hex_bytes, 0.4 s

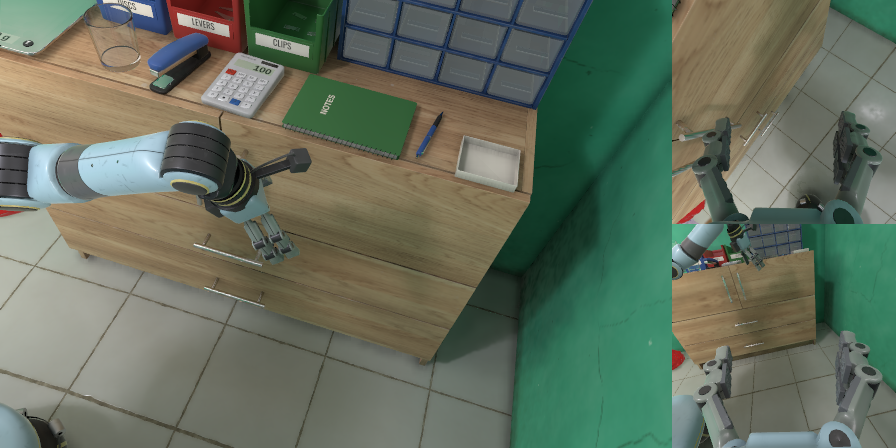R -181 682 -183, 41 7 91, 90 11 -42, 104. L -37 613 471, 37 87 32, 30 22 -93, 104. Camera 1349, 7 79 60, 100 -9 0

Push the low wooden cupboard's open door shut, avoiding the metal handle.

done
